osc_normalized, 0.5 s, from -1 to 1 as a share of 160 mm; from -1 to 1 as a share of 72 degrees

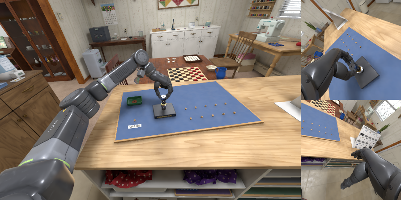R 428 -264 300, 0 0 -100, 100 0 0, 96, tips 15 -12 123, 21 106 124, 4 106 125, -13 107 122, -28 104 102. L 623 289 127, 0 0 -100, -45 89 0, 18, tips 16 -31 124, 24 -65 125, 6 -64 125, -10 -42 56, -22 -41 51. Base. Head 31 29. Camera 160 53 491, 66 46 -60, 52 -85 -8

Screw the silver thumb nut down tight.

[0.002, -0.001, -0.001, 0.000, 0.000, 0.000, -1.00, 0.000, 0.000, 0.000, 0.000, 0.000, 0.000, 0.000, 0.000, 0.000, 0.000, 0.000, 0.000, 0.000, 0.000, 0.000, 0.001, 0.000, -0.002, 0.002, 0.002, 0.294, 0.54, 0.006, 0.051, 0.012, 0.008, -0.043, 0.009, 0.000, -0.030, 0.007, 0.000, 0.000, 0.000, 0.000, 0.000, 0.000, 0.000, 0.000, 0.000, 0.000, 0.000]
